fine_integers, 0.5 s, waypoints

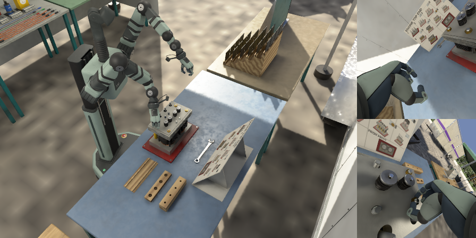R 444 -192 195, 0 0 -100, 42 -91 0, 5, tips 14 26 90, 15 51 92, 5 36 58, -8 34 51. L 500 204 282, 0 0 -100, -96 29 0, 14, tips 14 -21 90, 14 -59 91, 5 -36 62, -8 -34 56. Base. Camera 907 -1174 1428, -22 64 -74, 95 31 -1
44387,-19206,19526,-30630,-6818,-14,522,1436,2600,8989,1501,5125,9187,535,3639,5762,-809,3423,5115,49977,20415,28184,-18682,25229,-67,1387,1385,-2091,9001,1418,-5851,9121,541,-3627,6222,-815,-3385,5556,0,0,0

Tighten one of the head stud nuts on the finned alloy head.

44400,-19167,19561,-31368,-1289,17,0,1628,4164,8166,1891,3411,8064,536,3641,5404,-807,3422,4805,49943,20481,28181,-18783,25202,-36,1369,1372,-2086,9001,1400,-5771,9162,541,-3628,6233,-813,-3384,5566,10,4,6
